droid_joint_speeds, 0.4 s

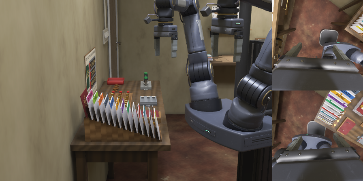R joints -48 8 -7 91 -12 92 32, 328 -63 398, 2 6 -100, 18 -98 -5, 110. L joints 19 -11 18 84 -17 105 -6, 302 328 443, 0 0 -100, 0 -100 0, 110. Torso joints 567. Base. Camera 981 1258 619, -35 -90 -25, -93 37 -1

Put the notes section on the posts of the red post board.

[0.69, -0.12, -0.37, 0.34, 0.29, -0.63, -2.16, 0.47, 0.00, 0.00, 0.00, 0.00, 0.00, 0.00, 0.00, 0.00, 0.000, 0.000, 0.000, 0.000]
